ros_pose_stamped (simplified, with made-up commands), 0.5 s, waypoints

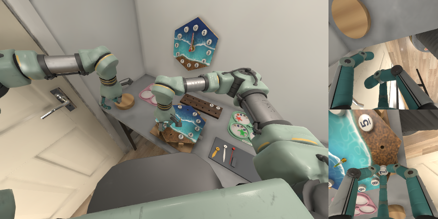R 403 -58 81, 0 0 -100, 0 100 0, 17, tips 0 -16 146, 14 8 146, -15 8 146. L 519 177 151, 10 17 -98, -49 -85 -19, 46, tips 0 -28 102, 28 -16 147, -28 -16 147. Base. Camera 104 -11 559, 64 -10 -76, -15 -99 0
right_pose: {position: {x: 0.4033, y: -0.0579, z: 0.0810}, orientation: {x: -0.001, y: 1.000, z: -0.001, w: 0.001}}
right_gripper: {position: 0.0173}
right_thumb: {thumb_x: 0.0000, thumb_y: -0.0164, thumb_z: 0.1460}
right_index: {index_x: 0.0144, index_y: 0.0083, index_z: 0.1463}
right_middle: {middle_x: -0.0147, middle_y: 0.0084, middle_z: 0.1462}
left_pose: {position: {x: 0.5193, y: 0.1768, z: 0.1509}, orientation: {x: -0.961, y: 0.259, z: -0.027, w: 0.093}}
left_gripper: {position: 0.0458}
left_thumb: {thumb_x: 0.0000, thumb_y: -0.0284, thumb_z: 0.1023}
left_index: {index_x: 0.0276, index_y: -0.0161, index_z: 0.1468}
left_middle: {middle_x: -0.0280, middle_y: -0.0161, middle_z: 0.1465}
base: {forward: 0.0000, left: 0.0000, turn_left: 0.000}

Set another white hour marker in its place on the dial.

right_pose: {position: {x: 0.4033, y: -0.0581, z: 0.0729}, orientation: {x: -0.001, y: 1.000, z: -0.001, w: 0.001}}
right_gripper: {position: 0.0025}
right_thumb: {thumb_x: 0.0000, thumb_y: -0.0067, thumb_z: 0.1413}
right_index: {index_x: 0.0015, index_y: 0.0009, index_z: 0.1389}
right_middle: {middle_x: -0.0022, middle_y: 0.0014, middle_z: 0.1392}
left_pose: {position: {x: 0.5195, y: 0.1768, z: 0.1508}, orientation: {x: -0.961, y: 0.259, z: -0.027, w: 0.093}}
left_thumb: {thumb_x: 0.0000, thumb_y: -0.0283, thumb_z: 0.1018}
left_index: {index_x: 0.0275, index_y: -0.0165, index_z: 0.1467}
left_middle: {middle_x: -0.0279, middle_y: -0.0169, middle_z: 0.1468}
base: {forward: -0.0001, left: 0.0000, turn_left: 0.000}
